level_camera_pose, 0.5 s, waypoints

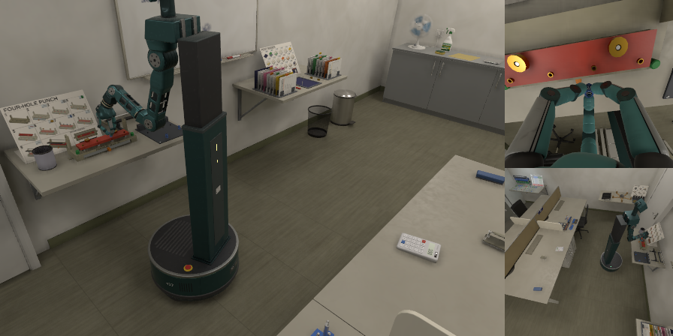R -757 853 1760, 1 100 0, 99 -1 13, 10, tips 0 -13 152, 11 7 152, -12 7 152. Base. Camera 950, 1 52 86, 100 -2 0
R311713690501600500599499513010t500500500i500500500m500500500 B500500500

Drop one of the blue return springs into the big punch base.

R286711673500600500597500526000t500508497i490494495m510494495
